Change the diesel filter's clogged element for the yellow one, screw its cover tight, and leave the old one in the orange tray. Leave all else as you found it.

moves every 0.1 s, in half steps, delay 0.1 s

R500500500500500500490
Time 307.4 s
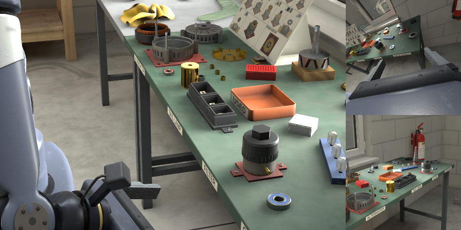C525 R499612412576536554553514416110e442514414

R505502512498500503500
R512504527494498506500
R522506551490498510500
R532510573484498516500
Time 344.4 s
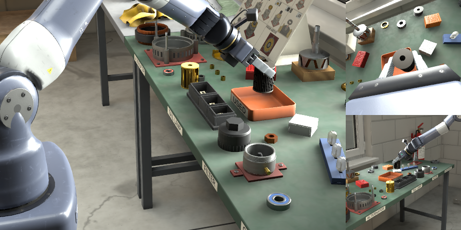C525 R557629592573565521528500404051e472541522

R506524542
R502512517
R499502502501498498500
R499496497
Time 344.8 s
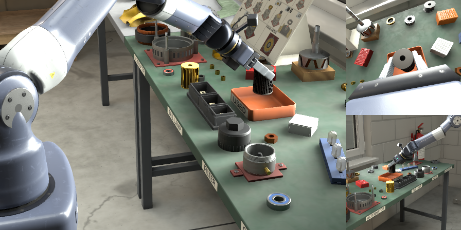C525 R558634600573564524531500405051e474551528

hold
R499500497
R499514497
R499530497
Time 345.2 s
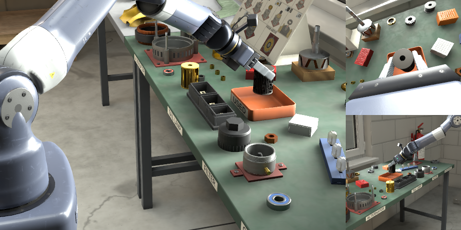C525 R558634600573564524532500405051e474551528

R498546499
R498550499
R497542496
R497524496
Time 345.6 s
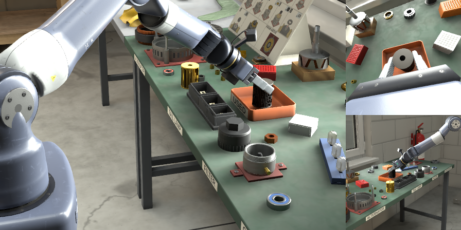C525 R558645600573564524532500405051e475556530

R499510497
hold
hold
R498502499499500502535
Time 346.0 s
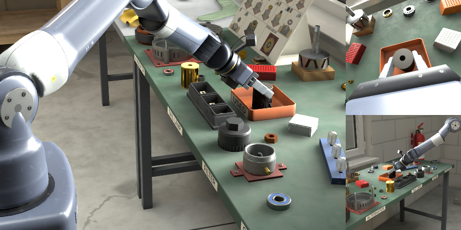C525 R558647600573564524532500405051e476558531

hold
hold
R499496497
hold
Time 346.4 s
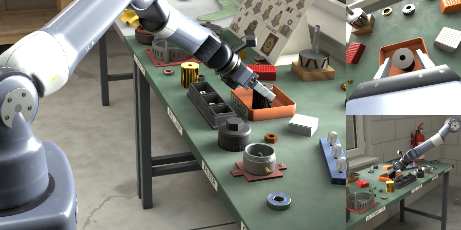C525 R558647600572565524532500405077e476559531

hold
R493490496
R482476492
R461460496501498498500
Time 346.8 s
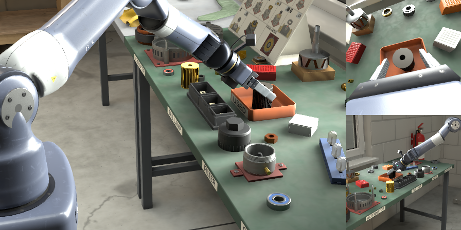C525 R557646600572565524532500405086e476558531

R436448508501492498500
R421454527500486500500
R413470550500480500500
R411486565500478500500
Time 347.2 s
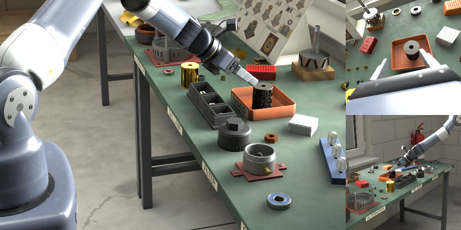C525 R543637604571564530539500408086e468547530

R413488570500476500500
R414492569500476500500
R413494570500474500500
R413500570502474501500
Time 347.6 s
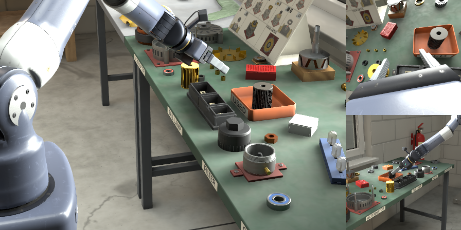C525 R524635620564564542555499417086e460546534

R415506567502476501500
R428508556500480500500
R445508540501484498500
R468506524
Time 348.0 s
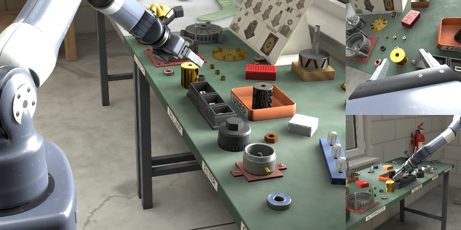C525 R507637634556564552568499427086e453549538

R487502507502496501500
hold
R502496497500500500500
hold
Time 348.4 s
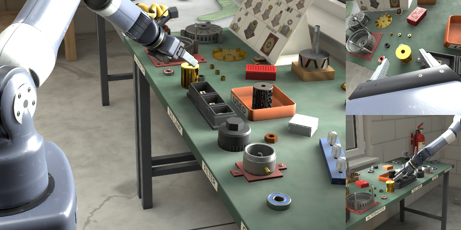C525 R505638636555564554570500429086e451550539

hold
R506508506
R513520514
R521532521
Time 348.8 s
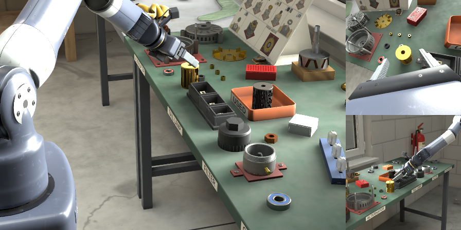C525 R505638637555564554570500429086e451551540

R525536525
R524532523
R518524517
R507510508
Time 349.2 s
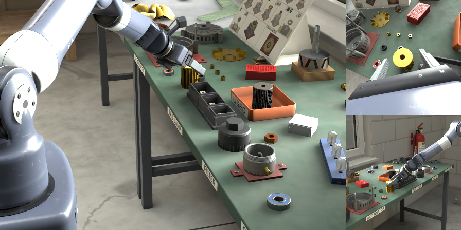C525 R511646643555564554570500429086e454562543

R502500501
hold
R499498497
R499498497500500500461
R498498499
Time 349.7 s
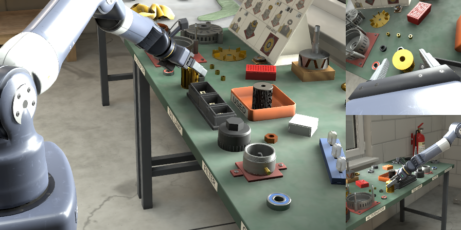C525 R512647643555564554570500429086e455565544

R498498499
hold
hold
hold
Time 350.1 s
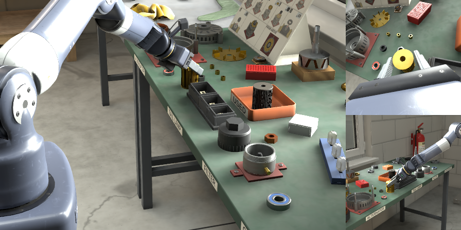C525 R511648644555564554570500429054e455565544

hold
hold
R499498497500500500494
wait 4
R498480495
R501460489500502500500
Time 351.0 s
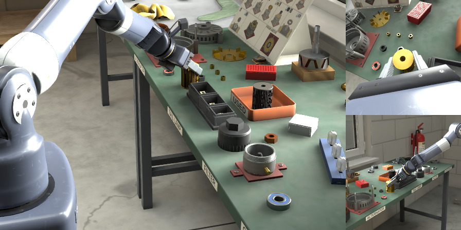C525 R511647643555564554570500429051e455565544

R504432481500504500500
R508416470500506500500
R516424443500510500500
R526450416500516500500
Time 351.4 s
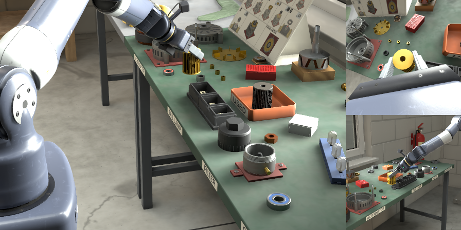C525 R513633638557564552568500426051e454554540

R530474402500518500500
R530492398500520500500
R533500392500520500500
R532500394500520500500
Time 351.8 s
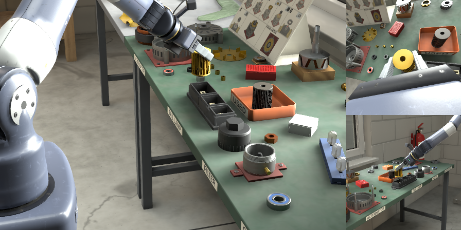C525 R519628617563564544557500418051e455539531

R531498391500522500500
R530498393500522500500
R531498391500520500500
R533500392498520499500
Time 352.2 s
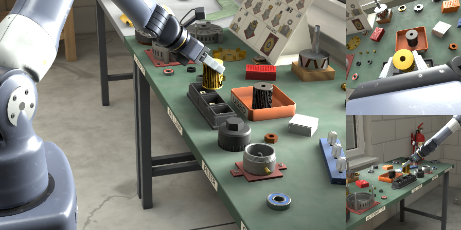C525 R525628596569564535545500411051e457530523

R532500394498520499500
R529500395500520500500
R530498393500522500500
R531498391500522500500
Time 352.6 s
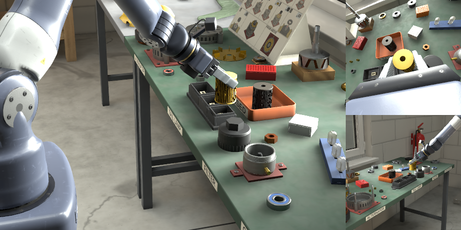C525 R532628570574564523530500404051e460524514

R531498391500520500500
R531498391500520500500
R528500392500520500500
R528502392498522499500
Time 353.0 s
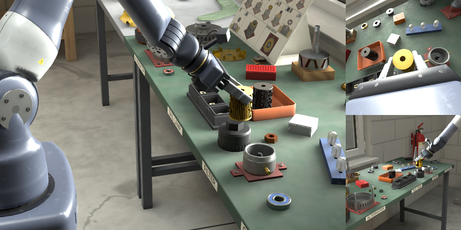C525 R539628547576564511515500401051e463520506

R528508397498520499500
R527514403500518500500
R519514426500514500500
R513510448500510500500
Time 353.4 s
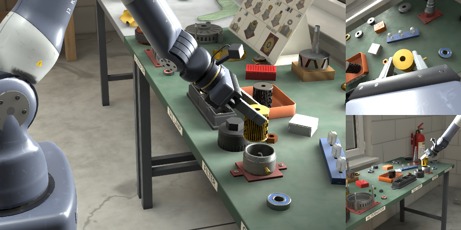C525 R545630525577564500501500400051e468519499

R505504475
R500502491500502500500
hold
R500498500
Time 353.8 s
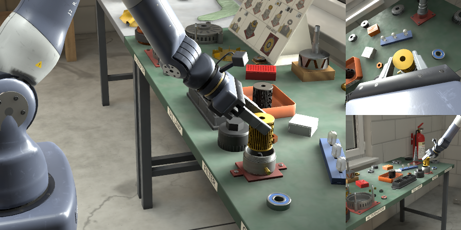C525 R546632520577564498497500400051e470519497

R500498500
R500506500
R500516500
R498524499
R499526497
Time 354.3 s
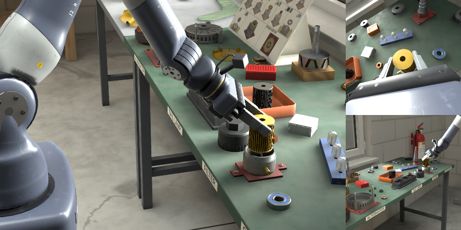C525 R546633521577564498497500400051e471520498

R499526497
R499524497
R498524499
R498524499
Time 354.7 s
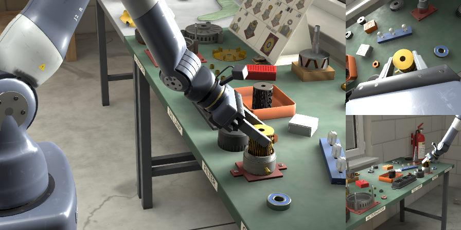C525 R546639521577564498497500400051e475524501

R498520499
R499514497
R499506497
R499502497
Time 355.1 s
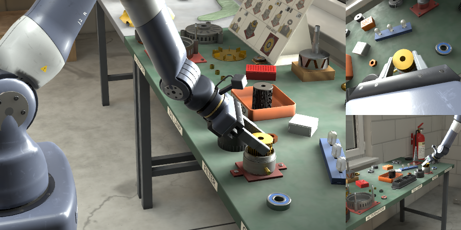C525 R546644521577564498497500400051e477528503

hold
hold
R499500497500500500540
R499500497500500500540
R499500497500500500540
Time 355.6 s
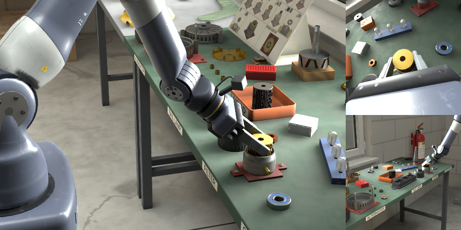C525 R546644521577564498497500400056e477528503

R500498500500500500535
hold
hold
hold
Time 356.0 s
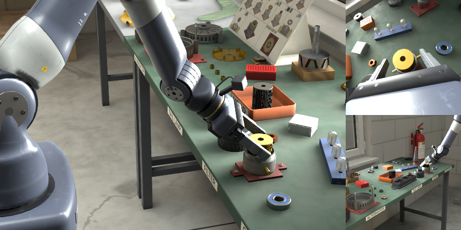C525 R546644521577564498497500400092e477528503

hold
R497490498
R492476498
R486454501501502503500
